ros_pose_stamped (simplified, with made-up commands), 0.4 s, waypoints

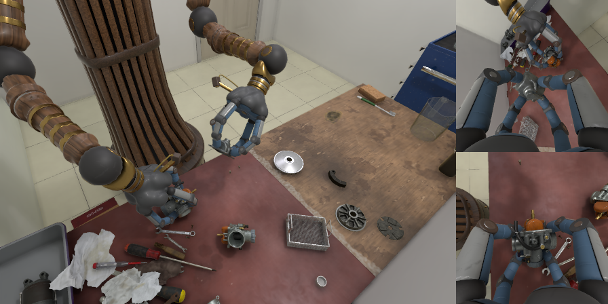R 692 -311 46, 13 46 -88, 55 -77 -32, 59, tips 0 -40 177, 51 3 177, 1 38 177, -27 2 173. L 743 -155 204, 16 -82 -55, -98 -6 -18, 42, tips 0 30 174, 39 1 177, -1 -32 174, -28 0 173. Camera 1069 -501 711, -45 50 -74, 72 70 3
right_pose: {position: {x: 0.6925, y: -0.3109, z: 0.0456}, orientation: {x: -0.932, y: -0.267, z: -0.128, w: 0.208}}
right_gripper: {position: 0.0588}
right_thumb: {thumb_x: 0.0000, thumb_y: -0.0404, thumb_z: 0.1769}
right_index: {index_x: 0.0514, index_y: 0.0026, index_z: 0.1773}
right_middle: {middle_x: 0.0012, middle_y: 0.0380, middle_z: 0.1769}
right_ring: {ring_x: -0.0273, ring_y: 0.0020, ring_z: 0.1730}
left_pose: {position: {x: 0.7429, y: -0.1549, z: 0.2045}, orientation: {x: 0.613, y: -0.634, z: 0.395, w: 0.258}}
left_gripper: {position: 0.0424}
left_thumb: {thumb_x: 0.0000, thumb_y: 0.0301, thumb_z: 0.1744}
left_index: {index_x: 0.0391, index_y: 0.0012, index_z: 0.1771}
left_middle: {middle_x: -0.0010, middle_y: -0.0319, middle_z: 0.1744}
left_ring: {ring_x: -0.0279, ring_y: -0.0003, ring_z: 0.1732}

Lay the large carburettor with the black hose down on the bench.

right_pose: {position: {x: 0.6925, y: -0.3124, z: 0.0356}, orientation: {x: -0.932, y: -0.267, z: -0.130, w: 0.206}}
right_gripper: {position: 0.0441}
right_thumb: {thumb_x: 0.0010, thumb_y: -0.0165, thumb_z: 0.1659}
right_index: {index_x: 0.0195, index_y: -0.0077, index_z: 0.1643}
right_middle: {middle_x: -0.0019, middle_y: 0.0059, middle_z: 0.1598}
right_ring: {ring_x: -0.0148, ring_y: 0.0081, ring_z: 0.1668}
left_pose: {position: {x: 0.7700, y: -0.1435, z: 0.1982}, orientation: {x: 0.637, y: -0.631, z: 0.387, w: 0.215}}
left_gripper: {position: 0.0280}
left_thumb: {thumb_x: 0.0000, thumb_y: 0.0148, thumb_z: 0.1666}
left_index: {index_x: 0.0051, index_y: -0.0038, index_z: 0.1591}
left_middle: {middle_x: 0.0030, middle_y: -0.0059, middle_z: 0.1604}
left_ring: {ring_x: -0.0067, ring_y: -0.0008, ring_z: 0.1611}
